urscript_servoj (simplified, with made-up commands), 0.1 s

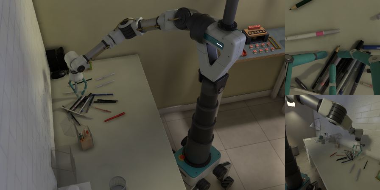R joints 29 60 -44 64 70 -69 -117, 466 -653 32, 1 0 -100, -38 92 0, 26, tips 0 -20 200, 17 10 200, -17 10 199. Torso joints 495. Base. Camera 1093 722 1554, -44 -53 -72, -77 64 0
servoj([0.5017, 1.0553, -0.7637, 1.1225, 1.2247, -1.2027, -2.0366])
rq_move(217)
set_thumb([0.000, -0.020, 0.200])
set_index([0.017, 0.010, 0.200])
set_middle([-0.017, 0.010, 0.199])
set_torso([0.495])
set_base([0.000, 0.000, 0.0000])

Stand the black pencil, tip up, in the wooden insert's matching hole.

servoj([0.5007, 1.0286, -0.7695, 1.0739, 1.2202, -1.1800, -2.0582])
set_base([0.000, 0.000, -0.0001])
